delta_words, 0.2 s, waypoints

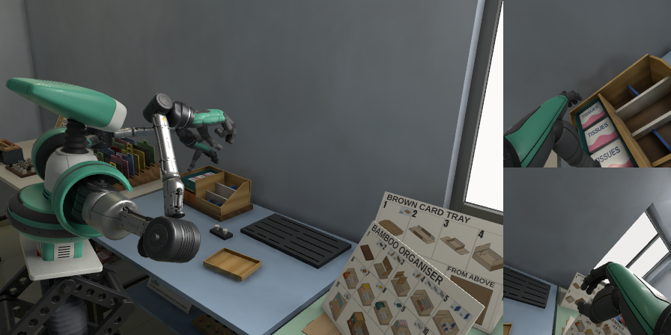R -72 350 1196, 43 87 26, 74 -50 45, 18, tips 15 30 124, 24 63 125, 7 63 125, -10 41 66, -21 39 59. L -209 682 1925, -1 100 0, -71 0 -71, 96, tips 15 30 112, 21 -124 112, 4 -125 113, -12 -125 109, -29 -119 91. Base. Camera 1605, 0 33 94, 100 -1 0

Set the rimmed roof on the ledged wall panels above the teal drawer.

R right 0 open 1t500501500m500499500r500500500l500500500 L right 9 up 6 near 33 tipnear 1 ccw 1 tipright 1t500499502i500504504m500505504r500504504l500501501
